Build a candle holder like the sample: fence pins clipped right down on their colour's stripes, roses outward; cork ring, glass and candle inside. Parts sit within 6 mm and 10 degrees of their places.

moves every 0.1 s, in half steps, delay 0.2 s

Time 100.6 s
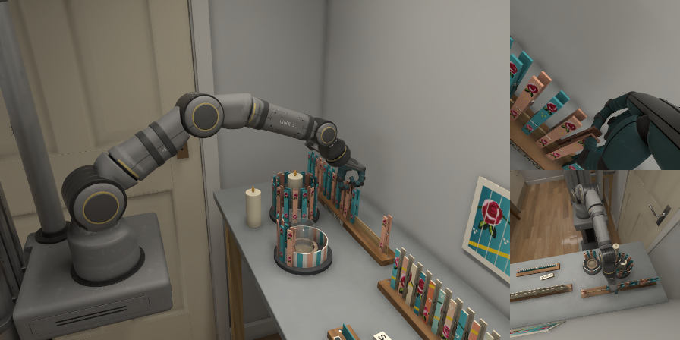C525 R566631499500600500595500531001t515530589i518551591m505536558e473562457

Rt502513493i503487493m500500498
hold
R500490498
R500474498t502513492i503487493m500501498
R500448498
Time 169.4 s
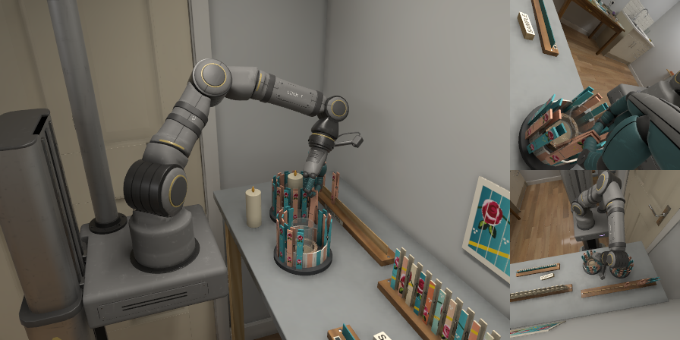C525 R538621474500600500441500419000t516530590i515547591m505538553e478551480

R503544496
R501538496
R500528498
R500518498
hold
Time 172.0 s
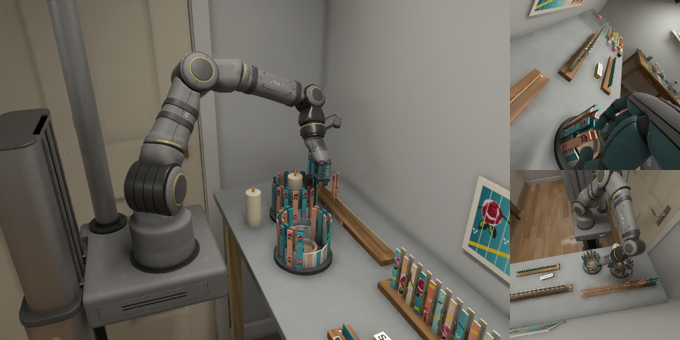C525 R544617487500600500519500402016t514519590i514559591m505537562e469547480

R547500578500390500500
R547500576502390498500
R546504573502390498500
R538510572502390498500
R533518567502392498500
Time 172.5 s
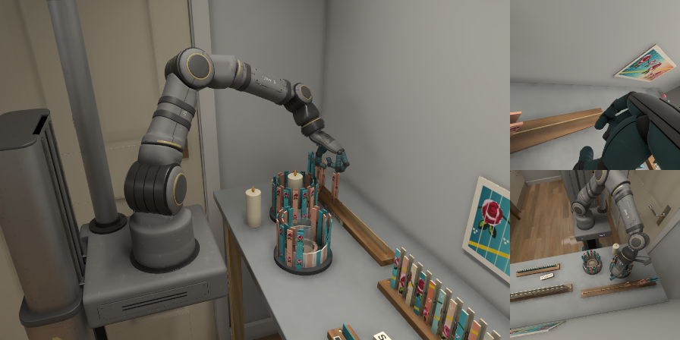C525 R553618503499600499582500443016t514519590i514559591m505537562e468544477

R524526559502398498500
R518536546502410500500
R511542530502436500500
R505546515502462500500t500502500i500498500
R503546505502482500500t499501500
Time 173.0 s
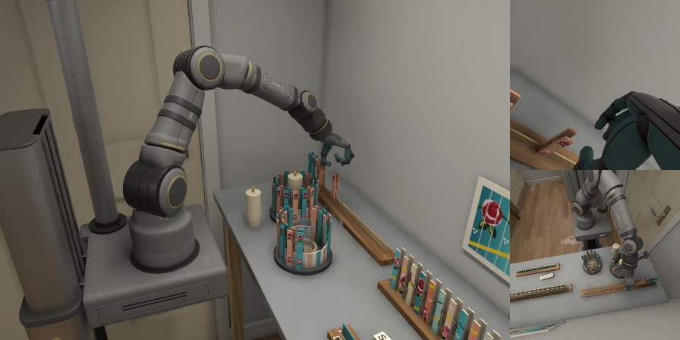C525 R559622517500600499599500515016t514519590i514559591m505537562e475542471

R500540498t500506498i501494498m500500499
R501528496t500500499i500499500m500500501
Rt501504499i501496499m500500499
Rt500499501i500502501m500500501
hold
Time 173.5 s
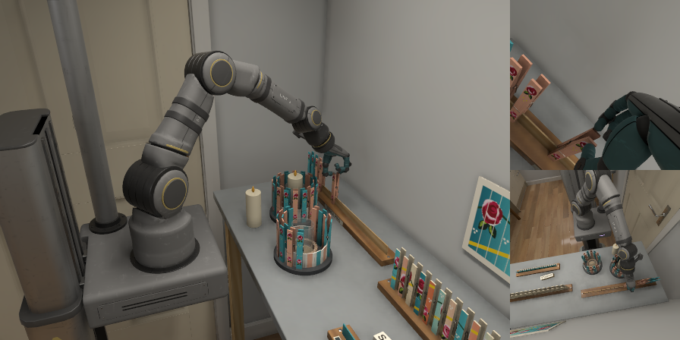C525 R560630519500600500595500532010t514523589i515555590m505536562e480544470

hold
Rt500502500i500498500
R500500500t500505500i500496500
Ri500496500
Ri500496500
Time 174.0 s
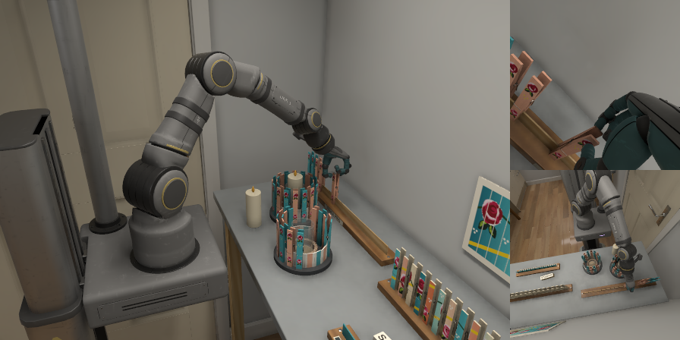C525 R560631519500600500595500532010t514523590i515556591m505536562e480544470

Ri500501500
Rt500501500
Rt500502500
hold
Rt500503500
Rt500500499i500498499
Rt501506496i501492497m500500498
Rt502511493i502487494m500500497
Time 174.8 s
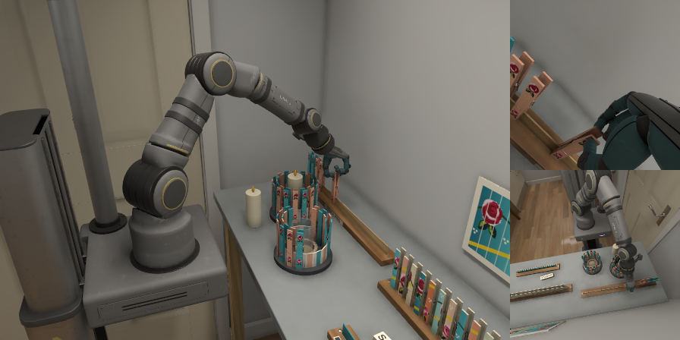C525 R560631519500600500595500531004t514529590i515554591m505536562e480544470

Rt502513493i503487494
Rm500500497
Rt501513493i502488494m500500497
Rt501513493i500488494
Rt502513493m500500497
hold
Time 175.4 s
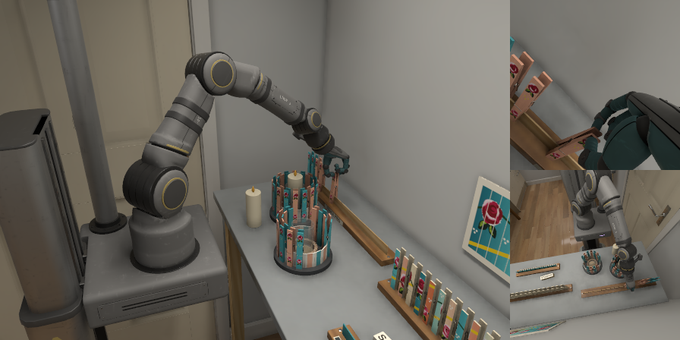C525 R560631519500600500595500531000t515531589i517551591m506537558e480544470

Rt503514493i503487493m500500497
hold
hold
Rt502514492i503487492m500501499
hold
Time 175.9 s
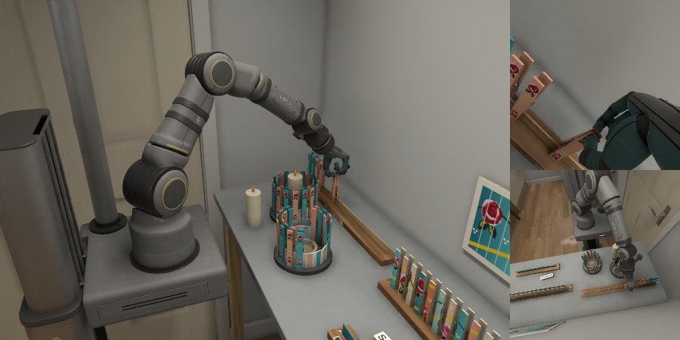C525 R560631519500600500595500531000t515532590i515550591m506537554e480544470

hold
hold
hold
R502482498
R502464498
R502436498
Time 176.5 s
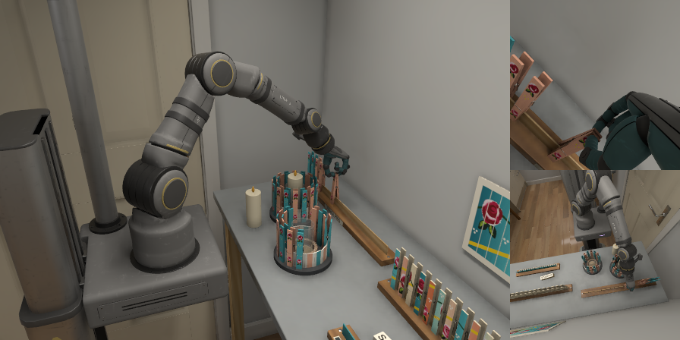C525 R560631519500600500595500531000t515532590i515550591m506538553e480544470

R501418494500496500500
R508418477500480500500
R518426455500462500500
R527436420500440502500
R526438393500424500500
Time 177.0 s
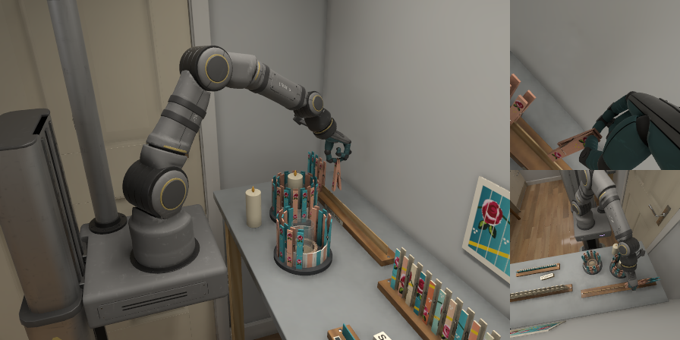C525 R560618518500600500593500536000t515532590i515550591m506538553e478540465

R515436375502414500500
R498438365502412498500
R482440363502412500500
R473446361502414500500
R464454361502414500500
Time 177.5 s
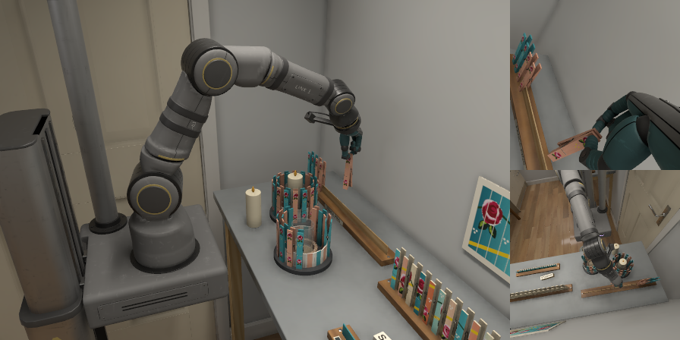C525 R563606495500600499562501579000t515532590i515550591m506538553e482535443

R461462359502414500500
R459474358502412502500
R461484359502410502500
R462500365500406502500
R462518375500402502500
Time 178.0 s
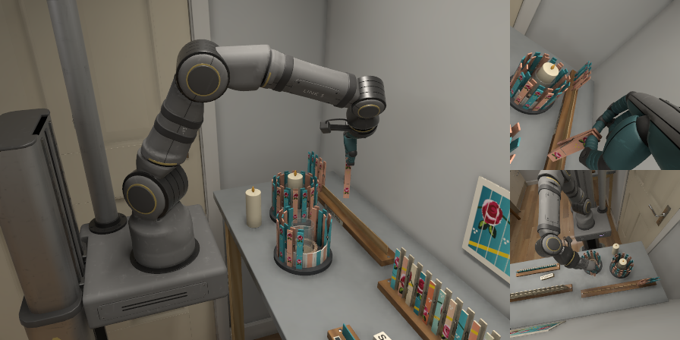C525 R556597467501600500506500600000t515532590i515550591m506538553e481534431

R459546401498398502500
R460572432497398504500
R457594478497408504500
R456604516498422502500
R461590538500446502500
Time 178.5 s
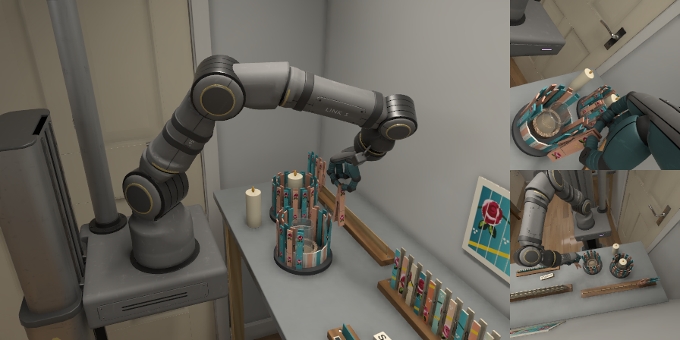C525 R548604446501600501441500581000t515532590i515550591m506538553e488540423

R469566537500468500500
R482536523
hold
R497504504
hold
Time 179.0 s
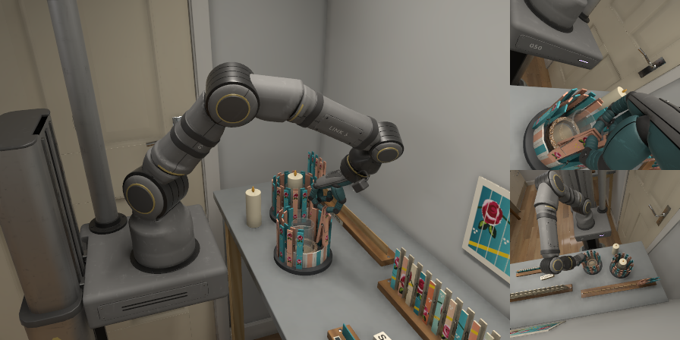C525 R541619452500600501419500559000t515533590i515550591m506538553e493543424

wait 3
R506500501
R510502502
R514506503
R512514502
R510522502
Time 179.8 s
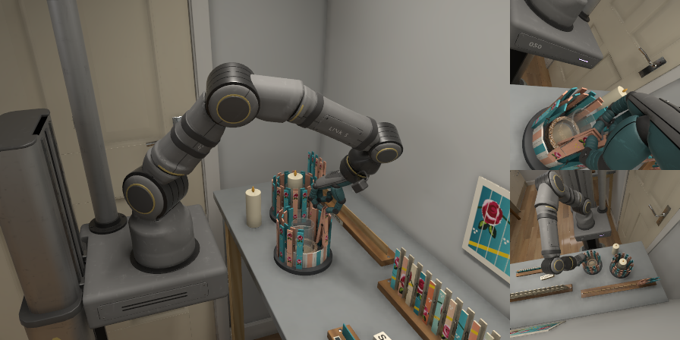C525 R542619452500600501419500559000t515533590i515550591m506538553e494544424

R506530503
R502538502
R499544504
R500544502
R500540502
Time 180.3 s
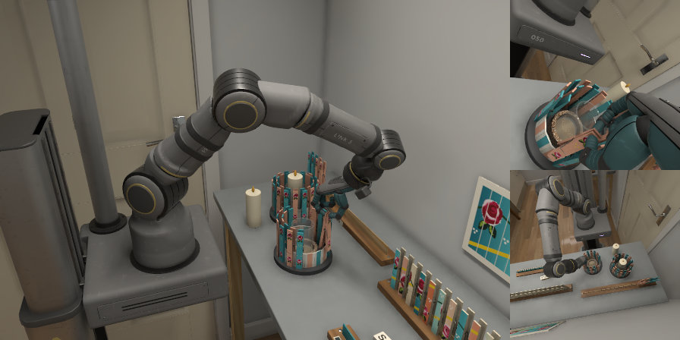C525 R543624453500600501419500559000t515533590i515550591m506538553e497546424

R500530500
R500520500e507504507
hold
R500504500
hold
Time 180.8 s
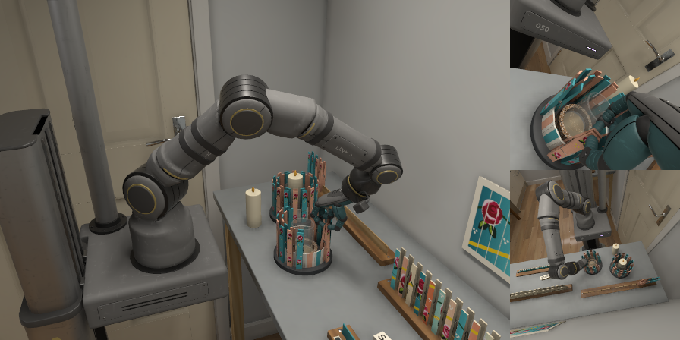C525 R543632453500600501419500559000t515533590i515550591m506538553e499549424

hold
Rt501509495i502489494
Rt500503498i500496498
Rt500499500i500501500
R500502500
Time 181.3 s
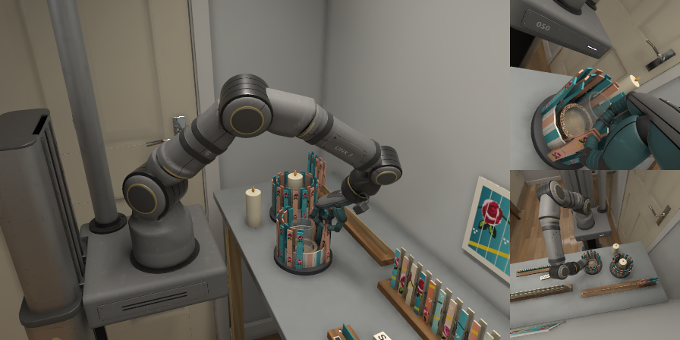C525 R543632453500600501419500559000t515532590i515550591m506538553e499548425

Rt500500499i500500499
R500498500t500499499i500500499
R500484500t500494500i500503500m500500501
R500466500t500490500i499507500m500499505
R501446506500508500500t500490501i499508500m500499506
R501432518500520500500t500495501i500503500m500499506
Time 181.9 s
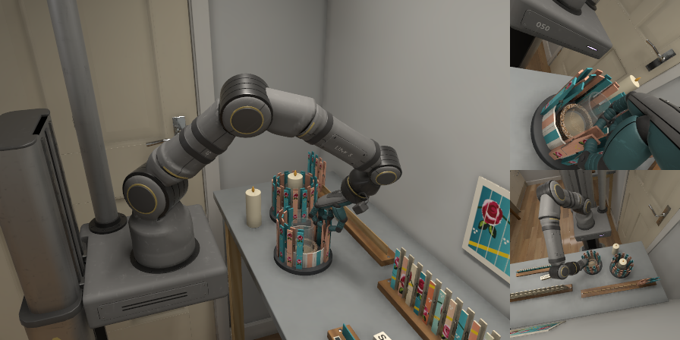C525 R543632453500600501419500559006t514528590i515555591m506538553e499548425

R498424546500542502500t500498500i500499500m500500505
R496422577500564502500
R495430605500580502500
R498438622500588500500
R498448632500590500500
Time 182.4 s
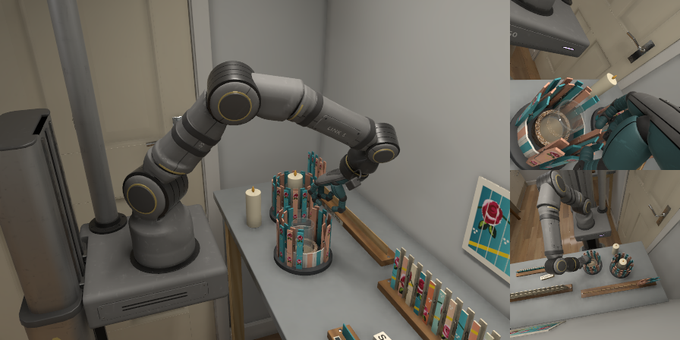C525 R543619459500600500431500573016t514519590i514560591m506536562e493542427

R502456636502592500500
R503466639502592500500
R505472641502590498500
R506482643500590498500
R508488646500588498500
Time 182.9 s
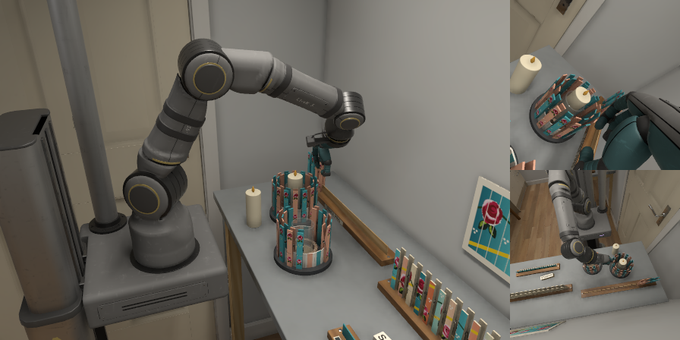C525 R543608485500600499488501599016t514519590i514559591m506536562e481534434

R512498647500588500500
R513506649502586498500
R515518649502584498500
R515528651503582496500
R515542649501578496500
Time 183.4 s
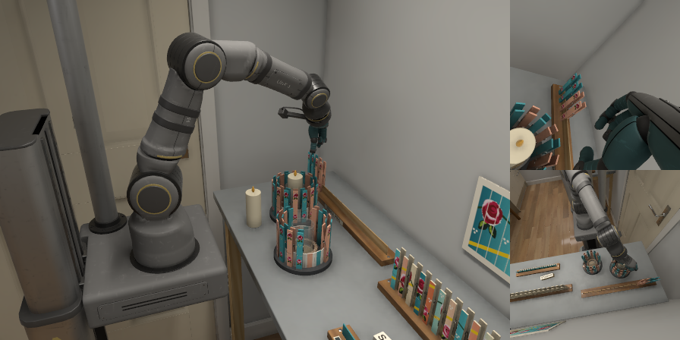C525 R544606514498600498548502588016t514519590i514559591m506537562e477533445

R517556643501576494500
R518572625499568494500
R516584603499560494500
R511582565499542496500
R506574534501526496500t500502500i500498500
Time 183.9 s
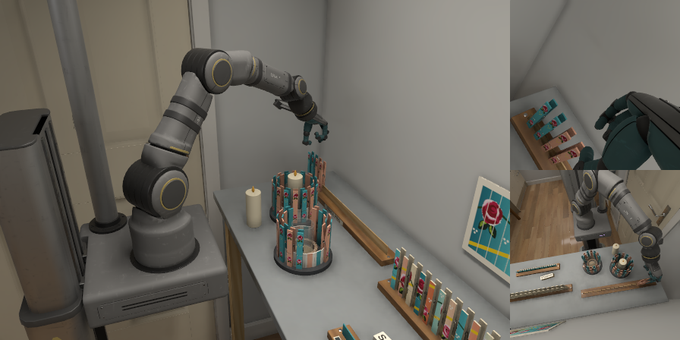C525 R547615544498600500587502549016t514519590i514559591m505537562e478544471

R504558511
R502546502t500506499i501494498m500500498
R502530498t499500500i500499500m499500500
Rt500504499i501496499m500500499
R500504498t500499501i500502501m500500501
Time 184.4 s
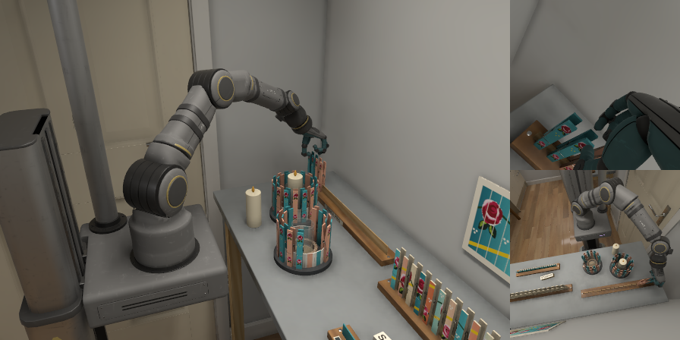C525 R549629553500600500595500531012t514522590i514557591m506537562e478556484

Rm500500501
hold
hold
R503498496t500505500i500495500
R503496496i500495500
Ri500495500
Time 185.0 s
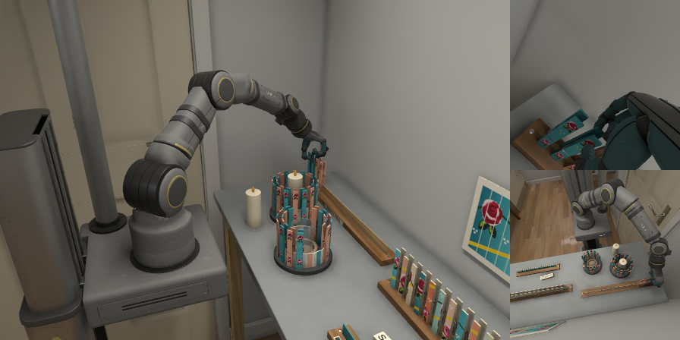C525 R549631553500600500595500531012t514522591i515557591m505536562e478557485

Ri500499500
Ri500501500
Rt500501500
R500498498500498500500t500502500
Rt501503500
Rt501499500i500499500
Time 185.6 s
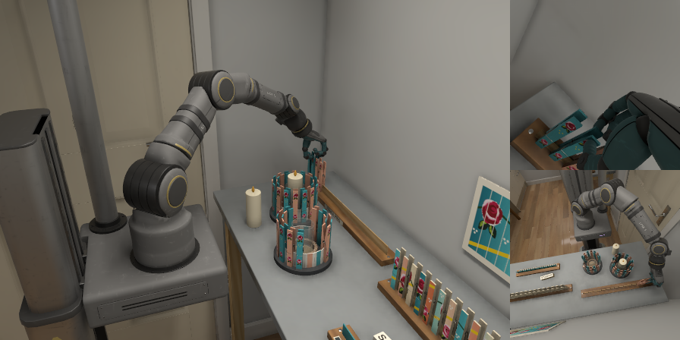C525 R549631552500600500595500531005t514527591i515554592m505536562e478556484

Rt501504497i501494497m500500499
Rt501510494i502489494m500500497
Rt502514492i503486492
Rm500500497
Rm500500497
Rt501513493i499488493
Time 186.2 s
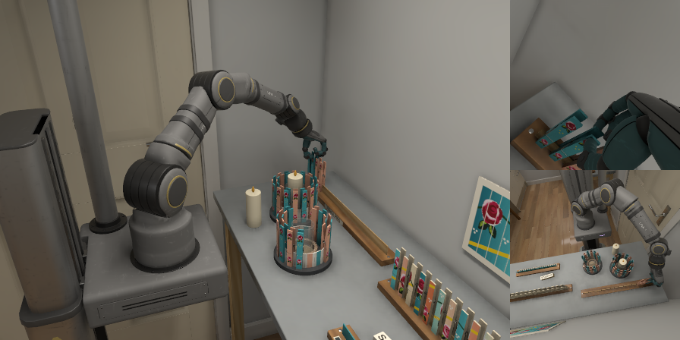C525 R549631553500600500595500532002t515529590i516552591m505536560e478556484

Rm500500497
Ri499487493
hold
Rt503513493m500500498
hold
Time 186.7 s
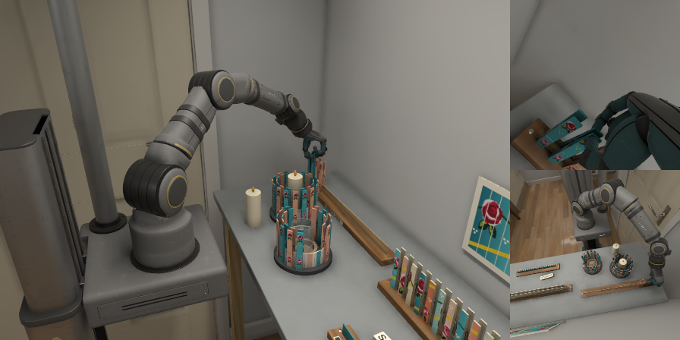C525 R549631553500600500595500532000t514531589i517551591m505537556e478556484

R500490498
R500472498500502500500t502514492i500486492m500501499
R500440498
R500402498
R500370498500506500500
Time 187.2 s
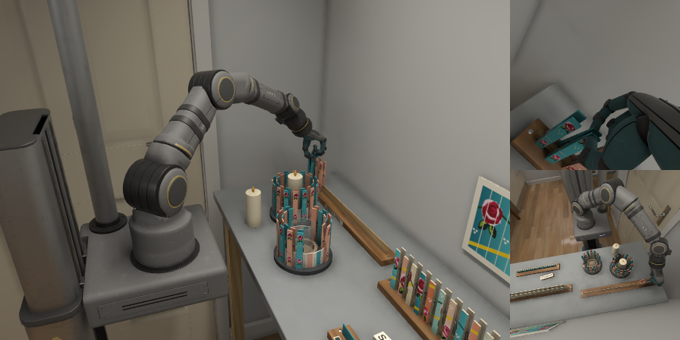C525 R549630553500600500595500532000t515532590i518550591m505537554e478556484

R498348498500514500500
R491342494500528502500
R484346487500544502500
R479364472500560500500t501511494i502491495m500500499
R474392451500574500500
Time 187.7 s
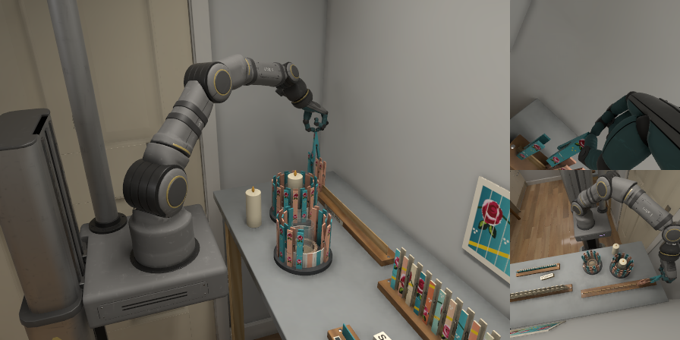C525 R548605552500600500597500525000t516535588i516544589m505537553e477551480

R471426424500582500500t498501502i500499503m500499509
R471456391498586500500i500498502m500499510
R473478367498586500500t499503498i500497499m500500507
R478494364498578500500t501511494i502490494m500501500
R485502404500552500500t501507496i501494496m500500497
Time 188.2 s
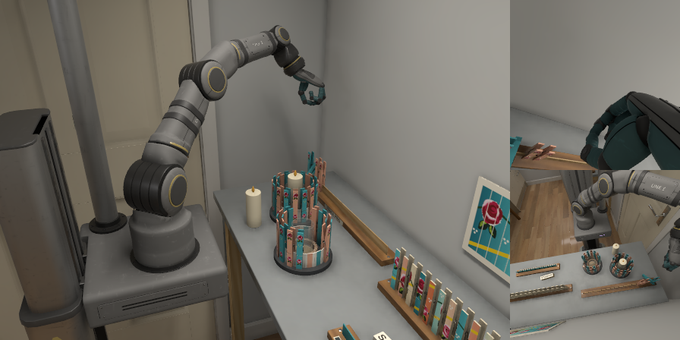C525 R543584542500600501597500476000t515535591i516545592m505536559e473550481

R493504448498528500500t500502499i500498499
Rm500500497
hold
R503502496500500502500
Ri500499499
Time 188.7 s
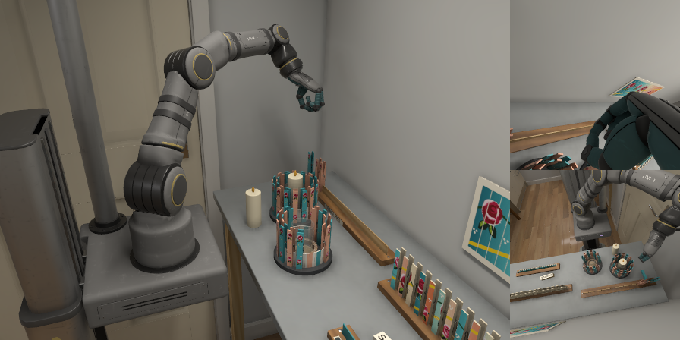C525 R540583525500600500583500444000t515535590i516544592m505536558e468542475

R502500498
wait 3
Rt500501500i500500501m500500501
Rt500493507i498509509
Rt500477514i496526514m500500502
Rt497462513i496538510m500500504
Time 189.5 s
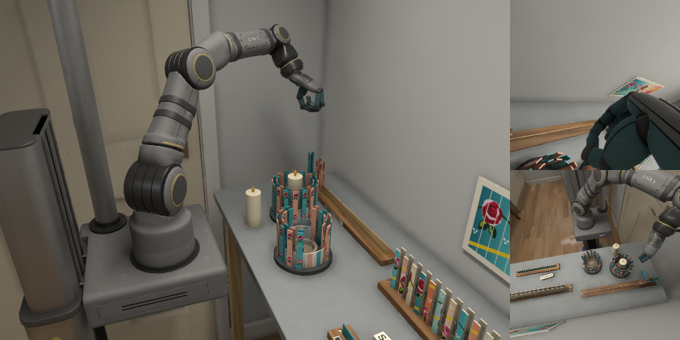C525 R540583525500600500583500444000t515535590i516545592m505537557e469543475

Rt498462506i499533503m500500505
Rt500476500
Rt500489498i501508498
Rt500495499
hold
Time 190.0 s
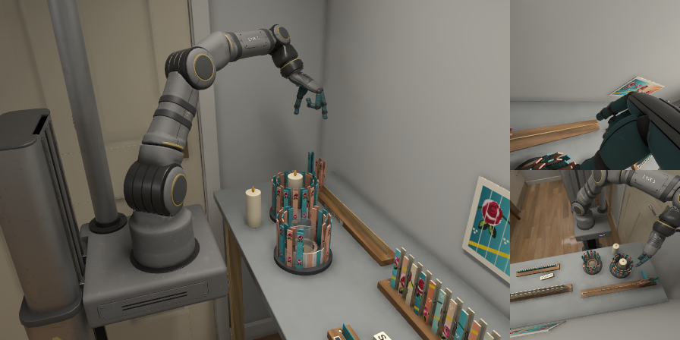C525 R540583525500600500583500444054t513495605i512587604m505537562e469543475

hold
hold
R500506500500492500500t500501501i500498501
R501514504498482502500t500506501i500493501
R500530512497464504500t500512501i500488501
R498544520495448503500t500512501i500488500
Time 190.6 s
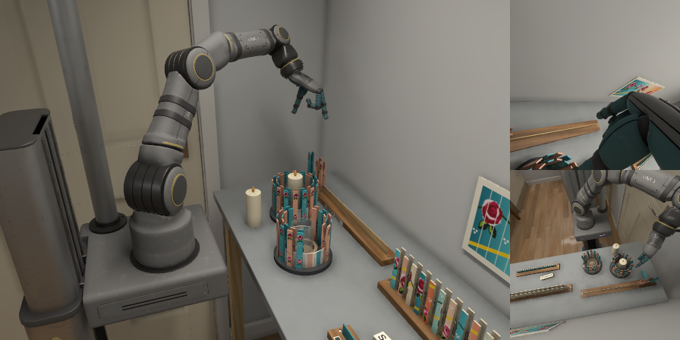C525 R540584525500600500584500446058t513490603i512586605m505537563e468542475

R497556526495436503500t500509500i500490499
R497562528493428505500t500506499i500490500
R497564530493424505500t500504498i500488500
R499564530493424505500t499508499i500489500
R499564530493422505500t499510500i500495500
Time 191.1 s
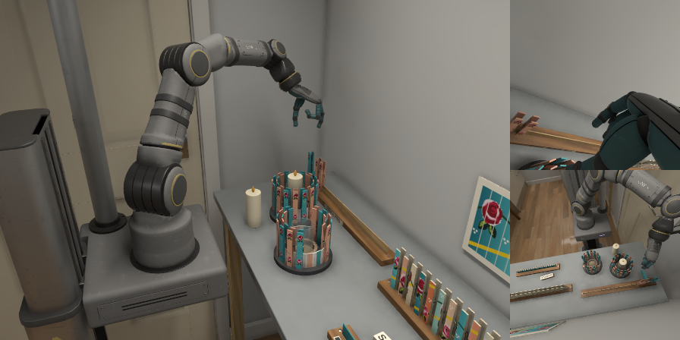C525 R540594530498600495598501482035t513505605i512568605m505537563e467540472

R499564530495424505500t500511500i500496500
R497564530495424505500t500501500i500497500
R497564530495424505500t501508499i502487498m500500498
R497564528493422505500t500503500i500499500m499500500
R497564528493422505500t500504500m500500501
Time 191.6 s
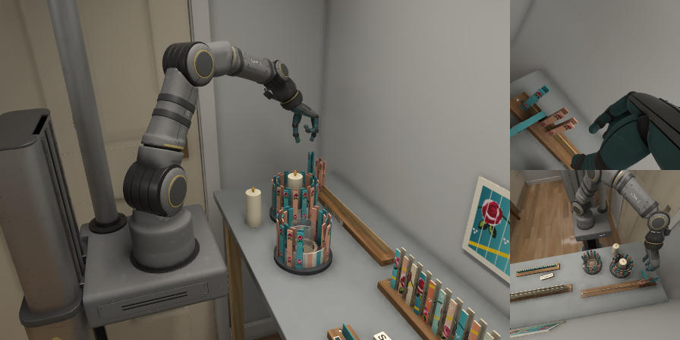C525 R539607536499599489593505536020t512515604i513558605m505537563e469539469

R497564530493422505500m500500501
R497564530495424505500t500501500
R499566530495424505500t500501500
R499564528495424505500i500501500
R497564528493422505500
